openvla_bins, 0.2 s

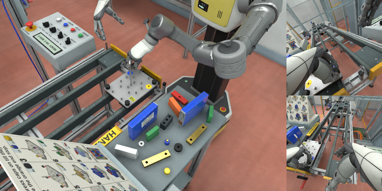R -146 -316 1082, 49 68 54, -74 66 -15, 104, tips 9 -10 133, 25 112 135, 7 113 135, -11 113 131. L -43 -153 1088, -13 49 86, 76 -50 41, 12, tips 16 -36 134, 26 -65 136, 7 -63 135, -11 -47 60. Base. Camera 815, 0 -63 -78

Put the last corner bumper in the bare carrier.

128 128 128 128 128 128 255 128 128 128 128 128 128 128 128 128 128 128 128 128 128 128 128 128 128 0 127 128 128 128 128 128 128 128 128 128 128 128 128 128 128
